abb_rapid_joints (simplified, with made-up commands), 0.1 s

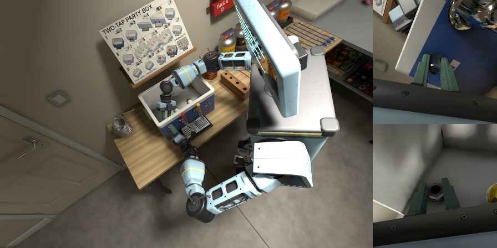R joints 85 20 -79 63 107 -60 -113, 580 -15 160, 1 67 -74, -58 -60 -55, 26. L joints 74 37 -102 100 -66 -35 -122, 529 29 161, 72 -70 -1, -19 -19 -96, 20. Torso joints 495. Base. Camera 199 438 1079, 24 -42 -87, -96 -21 -16
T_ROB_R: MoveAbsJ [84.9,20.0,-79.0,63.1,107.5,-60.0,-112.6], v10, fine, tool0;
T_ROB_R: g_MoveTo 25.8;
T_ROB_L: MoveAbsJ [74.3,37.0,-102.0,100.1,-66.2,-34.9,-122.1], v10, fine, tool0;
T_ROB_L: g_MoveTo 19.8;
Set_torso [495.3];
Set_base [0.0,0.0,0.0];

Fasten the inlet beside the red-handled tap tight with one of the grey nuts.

T_ROB_R: MoveAbsJ [84.8,19.8,-79.1,62.9,107.4,-60.1,-112.7], v10, fine, tool0;
T_ROB_R: g_MoveTo 0.0;
T_ROB_L: MoveAbsJ [79.4,35.9,-108.4,100.0,-63.6,-38.9,-146.0], v300, fine, tool0;
T_ROB_L: g_MoveTo 0.0;
Set_base [-0.1,-0.1,0.0];
